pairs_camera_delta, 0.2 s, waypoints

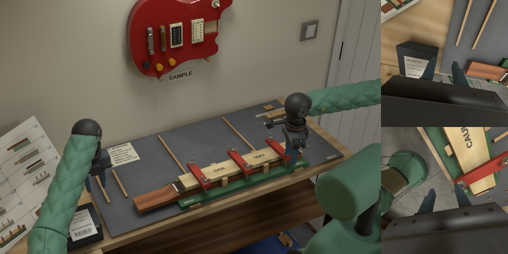R 351 102 1647, 1 82 57, -14 -57 81, 46. L -304 189 1511, 1 82 57, 90 -26 34, 38. Base. Camera 1150, -1 -82 -57

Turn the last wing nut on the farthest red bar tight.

R: position x=-17 y=-6 z=+10 rotation rx=-0.1 ry=-5.7 rz=-4.1 grip=+1 | L: position x=+0 y=+0 z=+0 rotation rx=+0.0 ry=-0.1 rz=+0.1 | base forward=+0 left=+0 turn_left=+0.0
